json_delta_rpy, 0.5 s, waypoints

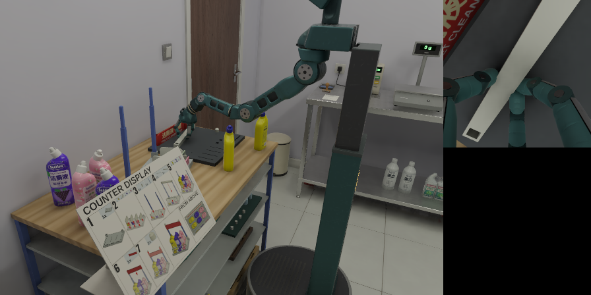R 699 -51 38, 14 3 -99, -96 -26 -14, 14, tips 0 -33 153, 6 3 152, -6 3 146. Base. Camera -178 1353 718, 39 -83 -41, -90 -44 2

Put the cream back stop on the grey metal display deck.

{"arm": {"position": {"x": -0.8, "y": 2.1, "z": 40.4}, "grip": 0.11, "thumb": {"thumb_x": 0.0, "thumb_y": 38.0, "thumb_z": -20.0}, "index": {"index_x": -28.3, "index_y": -22.2, "index_z": -30.1}, "middle": {"middle_x": 16.0, "middle_y": -13.0, "middle_z": -13.0}}, "base": {"forward": -0.2, "left": 0.0, "turn_left": 0.0}}
